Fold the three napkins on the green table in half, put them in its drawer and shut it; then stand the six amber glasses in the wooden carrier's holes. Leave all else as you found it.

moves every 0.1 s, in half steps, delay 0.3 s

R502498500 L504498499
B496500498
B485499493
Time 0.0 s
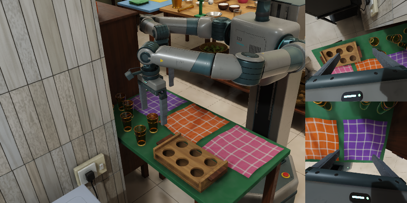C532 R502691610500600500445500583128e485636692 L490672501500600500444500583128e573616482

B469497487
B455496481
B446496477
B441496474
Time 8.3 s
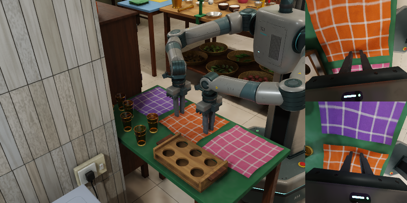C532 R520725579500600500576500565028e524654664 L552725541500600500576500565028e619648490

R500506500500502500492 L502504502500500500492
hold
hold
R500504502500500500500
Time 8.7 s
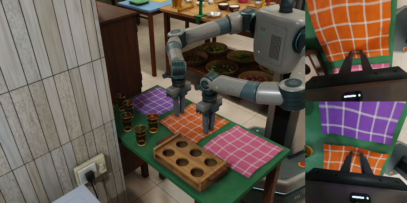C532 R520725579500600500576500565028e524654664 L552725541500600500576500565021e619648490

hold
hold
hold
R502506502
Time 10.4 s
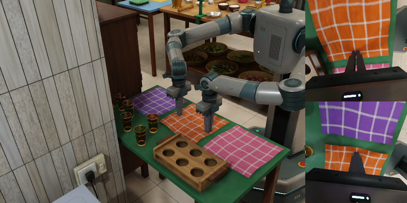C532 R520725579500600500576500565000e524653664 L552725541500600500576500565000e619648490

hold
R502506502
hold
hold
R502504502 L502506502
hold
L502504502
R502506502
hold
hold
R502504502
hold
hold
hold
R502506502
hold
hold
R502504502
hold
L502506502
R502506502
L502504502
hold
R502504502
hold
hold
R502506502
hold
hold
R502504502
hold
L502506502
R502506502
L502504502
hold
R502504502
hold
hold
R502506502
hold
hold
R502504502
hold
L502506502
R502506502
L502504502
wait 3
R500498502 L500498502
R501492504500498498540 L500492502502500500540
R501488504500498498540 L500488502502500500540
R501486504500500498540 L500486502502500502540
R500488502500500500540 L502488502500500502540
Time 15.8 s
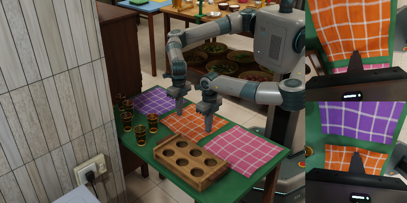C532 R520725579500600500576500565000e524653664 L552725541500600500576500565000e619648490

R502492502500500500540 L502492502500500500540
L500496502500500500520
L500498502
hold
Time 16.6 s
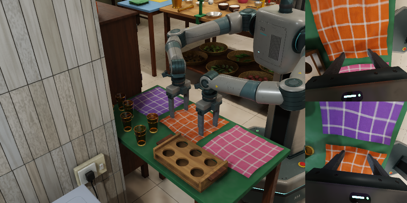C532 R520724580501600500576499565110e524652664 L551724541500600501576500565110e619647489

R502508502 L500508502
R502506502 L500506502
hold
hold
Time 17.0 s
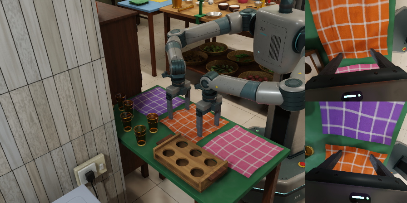C532 R520725579501600500576499565110e524653664 L551725541500600501576499565110e619648490

hold
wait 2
R500502502
hold
hold
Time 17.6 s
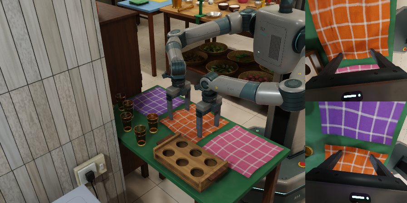C532 R520725579500600500576500565110e524653664 L551725541500600501576500565110e619648490

L502502500
R502504502 L502504500
L502506500
R502506502 L502508500
hold
hold
R500506502500500500495 L502508500500500500495
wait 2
L502506502
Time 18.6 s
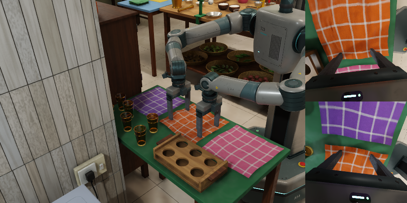C532 R520725579500600500576500565105e524654664 L551725541500600500576500565105e619648490

R500506502500500498496 L502506502500500500496
hold
hold
hold
R502506502500500500496 L502506500500500500495
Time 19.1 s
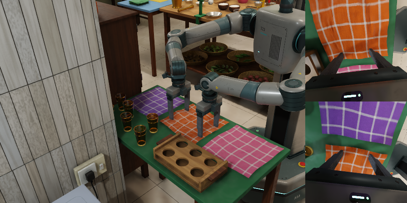C532 R520725579500600500576500565102e524654664 L551725541500600500576500565102e619648490

hold
R500498502 L500498500
hold
hold
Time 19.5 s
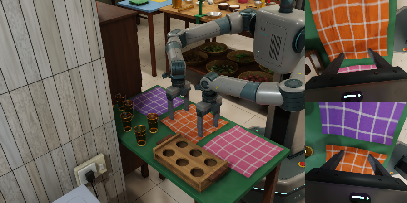C532 R520725579500600500576500565098e524654664 L551725541500600500576500565098e619648490

hold
hold
hold
L502500502
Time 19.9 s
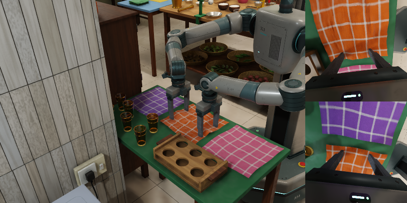C532 R519725579500600500576500565098e524653664 L551725541500600500576500565097e619648490

R502502500
R502504500 L502504502
R502506502 L502506502
R500508502 L502508502
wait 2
R500506502
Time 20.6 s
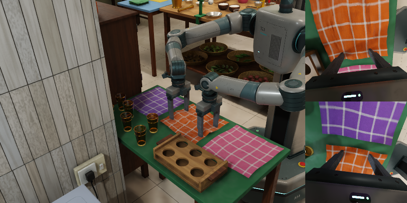C532 R519725579500600500576500565098e524654664 L551725541500600500576500565097e619648490

L502506502
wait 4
R502504502
L502504502
hold
L502506502
R500506502
hold
L502504502
hold
L502506502
hold
R502504502
hold
hold
R500506502
hold
L502504502
hold
L502506502
hold
hold
R502504502
hold
R502506502
hold
hold
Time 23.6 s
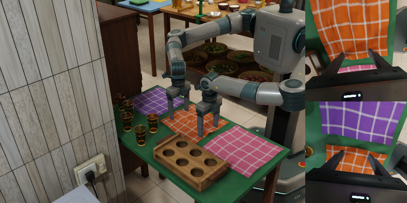C532 R519725579500600500576500565098e524654664 L551725541500600500576500565097e619649490

L502504502
hold
L502506502
hold
R500504502
hold
hold
R502506502
L502504502
hold
L502506502
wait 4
R500504502500500500490 L502506502500500500490
hold
R500506500
L500504502
R502506502500500500490 L500504502500500500490
L500506502
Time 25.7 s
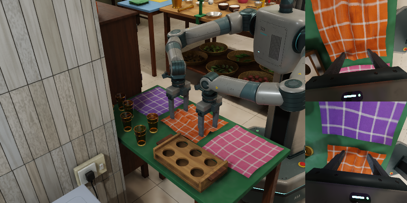C532 R519725579500600500576500565088e524654664 L551725541500600500576500565087e619649490

R502506502
hold
R502504502500500500490 L502504502500500500490
R502506502
R502506502500500500497 L502506502
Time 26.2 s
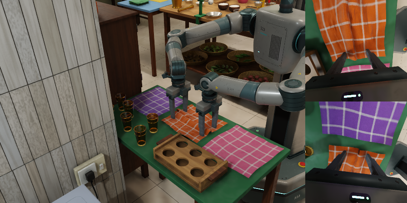C532 R519725579500600500576500565078e524654664 L551725541500600500576500565078e619649490

hold
R502506502498500498490 L502506502500500500490
R502506502498500498490
L502504502500500500497
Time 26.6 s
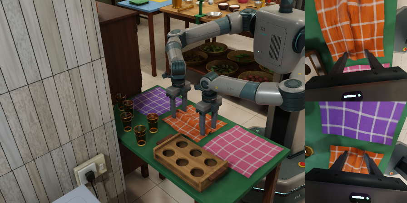C532 R519725579500600500576500565066e524653664 L551725541500600500576500565068e619649490

R500506500500500500500
R500506500500500500490 L500506500500500500490
hold
hold
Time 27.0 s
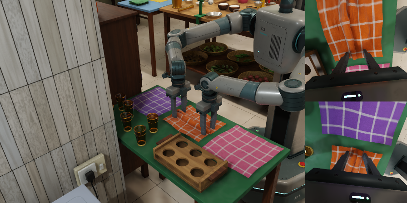C532 R519725579501600499576500565057e524654665 L551725541500600500576500565057e619649490

hold
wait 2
R502506502500500500517 L502504500500500500517
hold
L502506500
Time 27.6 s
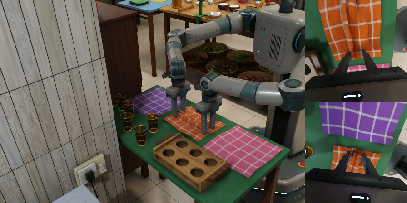C532 R519725579500600499576500565047e524654664 L551725541500600500576500565047e619649490

L502506502
R502504502500500500516 L502506502500500500517
hold
R502506502 L502504502
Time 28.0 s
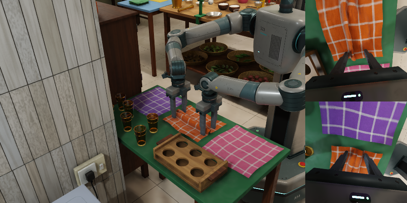C532 R519725579500600500576500565064e524654664 L551725541500600500576500565063e619649490

hold
R502506502500500500515 L502506502500500500514
hold
hold
L502504502
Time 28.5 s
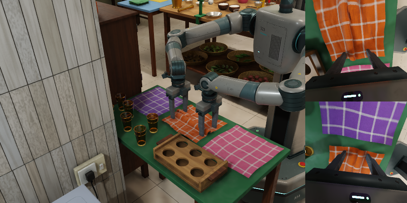C532 R519725579500600500576500565092e524654664 L551725541500600500576500565093e619649490

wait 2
R502498504 L502496502
R504490503500500500497 L502490504500502500497
R504480503 L502480502
R502472502500500500490 L502472502500500500490
R502472502500500500479 L502472502500500500480
R502480500500500500473 L502480502500500500470
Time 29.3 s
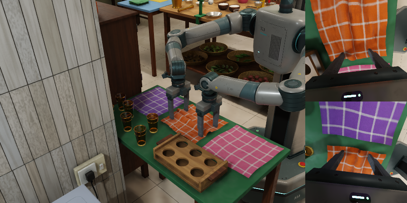C532 R519725579500600500576500565091e524653664 L551725541500600500576500565090e619648490

R502490500 L502492502
R502500500 L502502502
R502510502 L502510502
R502518502 L502518502
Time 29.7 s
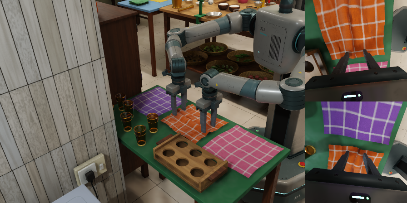C532 R520721579500600500576500565054e524651664 L551721541500600500576500565054e619647489

R500522502 L500520502
R500520502 L500520502
R500514502
hold
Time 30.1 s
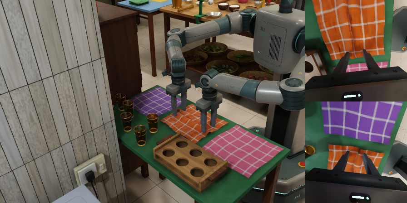C532 R520723579500600500576500565054e524652664 L552723541500600500576500565054e619648490

hold
L502500502
hold
hold
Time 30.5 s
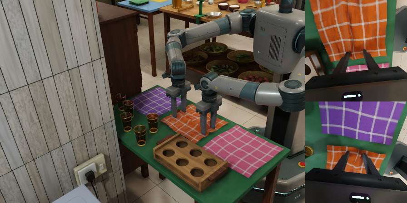C532 R520725579500600500576500565054e524653664 L551725541500600500576500565054e619649490

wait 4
L502502502
R502502502
R502504502 L502504502
hold
R502504502500500500490 L502506502500500500490
hold
hold
R500506502
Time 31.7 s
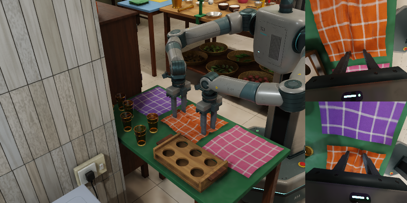C532 R520725579500600500576500565044e524653664 L552725541500600500576500565044e619649490

R500506502500500500490 L502504500500500500490
hold
R500504502 L500504500500500500497
L500506500
R500504502500500500490 L500506500500500500490
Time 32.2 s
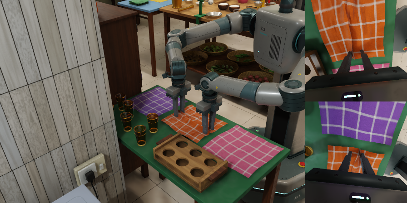C532 R520725579500600500576500565035e524654664 L552725541500600500576500565035e619649490

L502506500500500500490
R502504500500500500497 L502504502
hold
R500498502 L500498500
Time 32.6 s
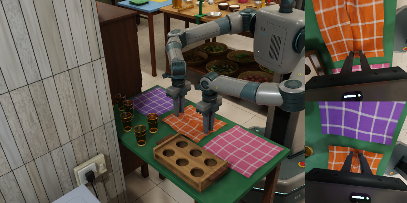C532 R520725579500600500576500565025e524654664 L551725541500600500576500565023e619649490

hold
hold
hold
hold
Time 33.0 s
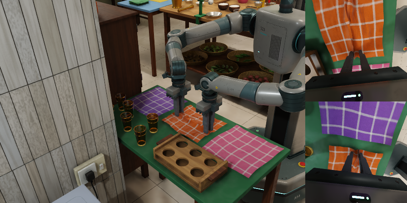C532 R520725579500600500576500565022e524653664 L551725541500600500576500565022e619649490

R502500500500500500503
hold
R502500500500500500496 L502500502
R502502502 L502504502
R500504502 L502506502
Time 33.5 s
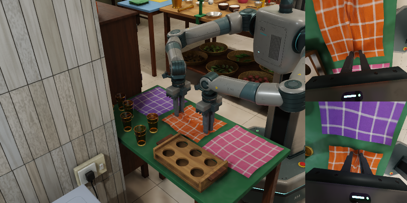C532 R520725579500600500576500565025e524653664 L551725541500600500576500565022e619649490

L502508502
hold
R502506502
hold
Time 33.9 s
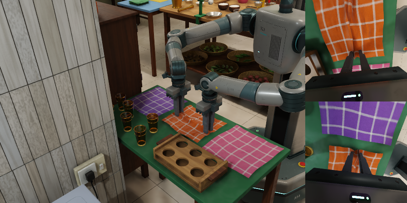C532 R520725579500600500576500565022e524653664 L551725541500600500576500565022e619649490

L502506502
hold
hold
hold
hold
R502504502
L502504502
hold
R502506502
L502506502
R502504502
hold
hold
R502506502 L502504502
hold
L502506502
hold
R502504502
hold
R502506502
hold
L502504502
hold
R502504502 L502506502
hold
hold
R502506502
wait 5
R502504502
hold
R502506502
L502504502
hold
L502506502
R502504502
hold
hold
R502506502
hold
R502506502500500500490 L502504502500500500490
hold
L502506502500500500497
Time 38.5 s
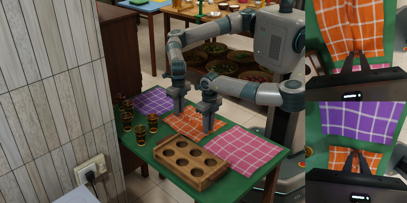C532 R520725579500600500576500565022e524653664 L551725541500600500576500565022e619649490

R500504502
R500504502500500500494 L502506502500500500494
R500506502500500500494 L502506502500500500494
hold
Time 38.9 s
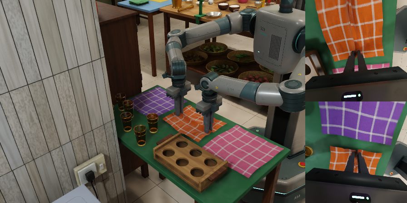C532 R520725579500600500576500565012e524653664 L551725541500600500576500565011e619649490

hold
hold
hold
R500504502
hold
R500506502
hold
hold
hold
R500504502
hold
R500506502
hold
hold
hold
R500504502
hold
R500506502
hold
hold
hold
hold
R500504502
hold
R500506502
hold
hold
hold
R500504502
hold
R500506502
hold
hold
hold
hold
R500504502
hold
R500506502
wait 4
R500504502
hold
R500506502
hold
hold
hold
R500504502
hold
hold
R500496500 L500496502
R498486500 L500486500
R498470498 L498470500
R498452498498500500495 L498454498
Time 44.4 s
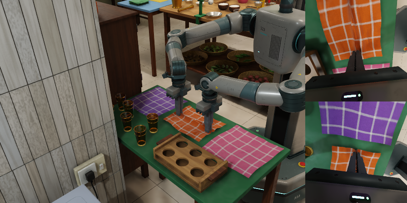C532 R520725579500600501576500565003e524653664 L551725541500600500576500565002e619649490

R498440496 L498442498
R496436497 L496436497
R496436497 L496434497
R494434497 L495434495
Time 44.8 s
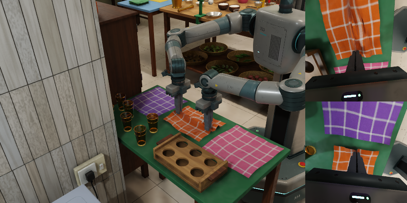C532 R519720579500600500576500565003e524650664 L551720540500600500576500565002e619646489

R496432497 L496434497
R496432497 L496434497
R496432497 L496432497
R496434497e501478494 L496434499500500498500e493462505
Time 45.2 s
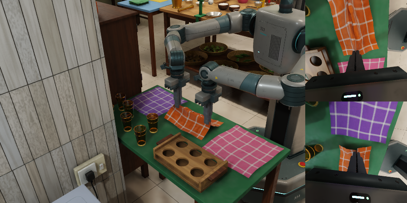C532 R518710578500600500576500565003e524645663 L550710539500600500576500565002e619641489

R496440497e500470488 L496438497
R496446497e502470488 L496446499e491472507
R498458498 L498456498e495478505
R498468500 L500470500
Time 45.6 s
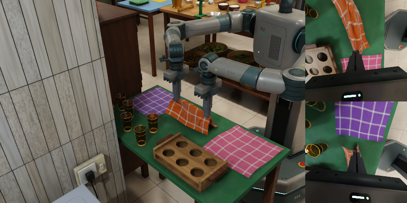C532 R517700577500600499576500565003e524640662 L549700539500600500576500565002e618636490

L500480500
R500490502
hold
hold
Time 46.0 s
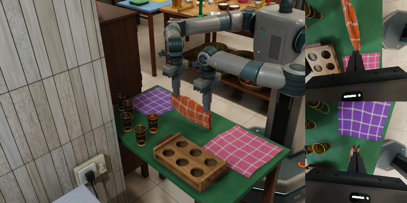C532 R516694577500600500576500565003e524636661 L548694538501600500576499565002e618632490

hold
hold
hold
hold
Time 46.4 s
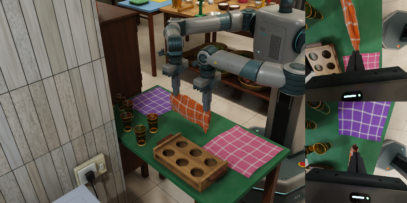C532 R516694577500600500576500565003e524636661 L548694538501600500576499565002e618632490

hold
hold
hold
R502506504498500502500 L502506504499500504500
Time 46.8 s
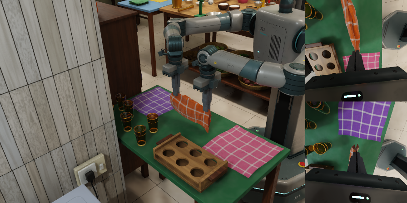C532 R516694577500600500576500565003e524636661 L548694538501600500576499565002e618632490

R505514505495500505500 L505514505495500507500
R509524509491500509500 L509524509491500511500
R511532511489500511500 L513532510488500514500
R516538514488500516500 L518538516486500516500
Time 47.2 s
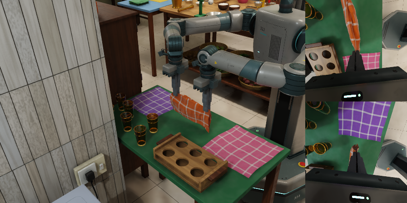C532 R517695577498600498576502565003e524636662 L549695539499600499576502565002e618632490

R518542518486500516500 L520542518486500518500
R523540521484500518500 L523542521486500518500
R527540523484500518500 L527540523486500518500
R529538525484500518500 L529536525484500518500
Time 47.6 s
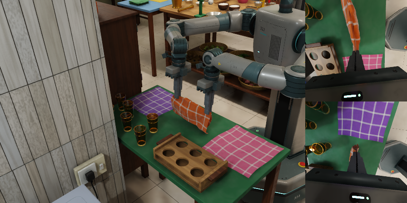C532 R519701579490599492575513565003e523640668 L551701541490599492575513564002e620635489

R530536526484500516500 L530536526484500518500
R530536526486500516500 L530536526486500516500
R530536526486500516500 L530536526486500516500
R529536525486500516500 L529536525486500516500
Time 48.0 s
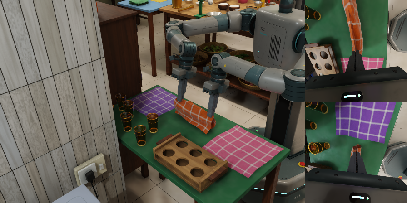C532 R522707582482597485574524563003e522645677 L555707544481597484574525563002e620638488

R531538524486500516500 L529536525486500516500e483522512
R529534525486500516500 L530536526486500516500
R532536526486500516500 L530534526486500516500
R532532528486500516500 L532532528486500516500
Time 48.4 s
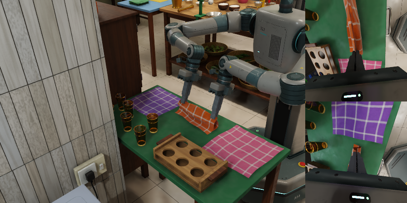C532 R527713586473594477571535561003e522650683 L559713548473593477571536561002e619642489

R534530528486500516500 L532532528488500516500
R536526530486500516500 L534528530488500516500
R536524530488500514500 L536524530488500514500
R534520528489500511500 L534522530489500511500
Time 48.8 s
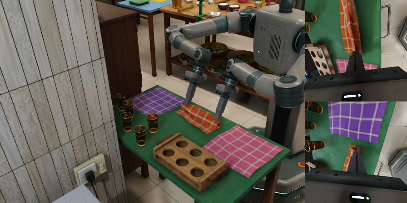C532 R532719591464588469567547557003e523656688 L564719552464588469567548557002e615647493

R532518526491500511500 L530516526491500511500e468518532
R525512521493500509500 L525514521493498507500e467498526
R520508516495500507500 L518508516495500507500e471488526
L511504509e482490516
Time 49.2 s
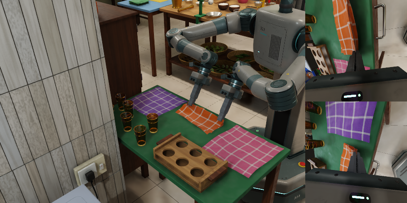C532 R537722595459584465564554555003e524662693 L569722556458584465564554555002e610653497

Le491492509
hold
hold
hold
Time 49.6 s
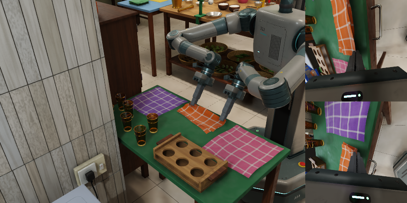C532 R539723596457582463563557553003e525664694 L571724558456582463562557553002e606651500

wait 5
R502496500498500500510 L502498500500500500510e498492502
R502496500498500500521 L502496500500500500522e496484502
R502494500 L504496501e495482505
R506498503 L509502505
